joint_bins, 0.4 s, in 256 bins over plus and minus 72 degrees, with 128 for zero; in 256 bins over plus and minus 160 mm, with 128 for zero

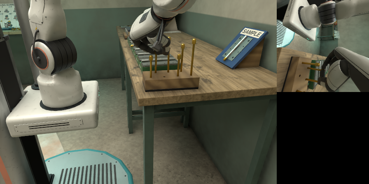R joints 36 1 119 -4 126 121, 415 -32 940, 48 52 -71, -72 70 3, 0, tips 25 53 154, 26 80 157, 9 63 91, -14 60 82, -31 59 74. Torso joints 361. Base. Camera 244 -710 1118, 13 89 -43, 99 -16 -2

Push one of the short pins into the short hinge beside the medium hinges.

128 129 129 129 126 128 0 128 128 128 128 128 128 128 128 128 128 128 128 128 128 128 128 128 128 128
